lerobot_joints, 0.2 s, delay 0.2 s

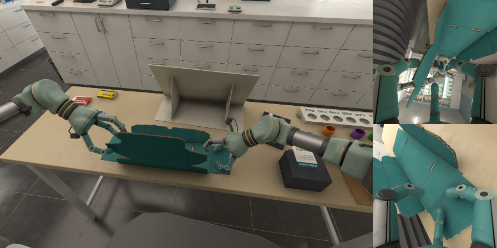R joints 71 26 -96 77 -71 51 -84, 521 23 29, -10 73 -68, 11 -67 -73, 50, tips 0 -30 132, 25 17 133, -25 28 135. L joints 42 72 -47 92 -78 92 23, 422 328 150, -1 -80 -60, 73 40 -55, 67, tips 0 41 143, 36 -21 143, -36 -21 143. Torso joints 423. Base. Camera 106 22 610, 68 16 -72, 23 -97 0
{"right_j1.pos": 71.1, "right_j2.pos": 25.5, "right_j3.pos": -96.5, "right_j4.pos": 76.6, "right_j5.pos": -71.0, "right_j6.pos": 51.3, "right_j7.pos": -84.3, "right_grip.pos": 35, "right_thumb_x.pos": 0.0, "right_thumb_y.pos": -30.5, "right_thumb_z.pos": 132.3, "right_index_x.pos": 25.3, "right_index_y.pos": 17.0, "right_index_z.pos": 132.7, "right_middle_x.pos": -25.3, "right_middle_y.pos": 28.5, "right_middle_z.pos": 134.6, "left_j1.pos": 42.2, "left_j2.pos": 72.3, "left_j3.pos": -46.6, "left_j4.pos": 92.4, "left_j5.pos": -78.2, "left_j6.pos": 92.0, "left_j7.pos": 22.7, "left_grip.pos": 47, "left_thumb_x.pos": 0.0, "left_thumb_y.pos": 41.2, "left_thumb_z.pos": 143.0, "left_index_x.pos": 36.0, "left_index_y.pos": -20.7, "left_index_z.pos": 143.2, "left_middle_x.pos": -35.7, "left_middle_y.pos": -20.7, "left_middle_z.pos": 143.2, "t1.pos": 423.5, "forward.pos": 0.0, "left.pos": 0.0, "turn_left.pos": 0.0}

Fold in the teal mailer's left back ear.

{"right_j1.pos": 70.8, "right_j2.pos": 25.8, "right_j3.pos": -96.0, "right_j4.pos": 76.9, "right_j5.pos": -70.9, "right_j6.pos": 51.1, "right_j7.pos": -84.9, "right_grip.pos": 33, "right_thumb_x.pos": 0.0, "right_thumb_y.pos": -30.4, "right_thumb_z.pos": 132.3, "right_index_x.pos": 26.4, "right_index_y.pos": 15.4, "right_index_z.pos": 132.7, "right_middle_x.pos": -25.9, "right_middle_y.pos": 18.9, "right_middle_z.pos": 133.4, "left_j1.pos": 43.7, "left_j2.pos": 73.4, "left_j3.pos": -46.6, "left_j4.pos": 90.1, "left_j5.pos": -78.4, "left_j6.pos": 95.8, "left_j7.pos": 19.9, "left_grip.pos": 47, "left_thumb_x.pos": 0.0, "left_thumb_y.pos": 40.6, "left_thumb_z.pos": 142.9, "left_index_x.pos": 35.9, "left_index_y.pos": -20.5, "left_index_z.pos": 143.1, "left_middle_x.pos": -35.9, "left_middle_y.pos": -20.9, "left_middle_z.pos": 143.3, "t1.pos": 423.6, "forward.pos": 0.1, "left.pos": 0.0, "turn_left.pos": 0.0}
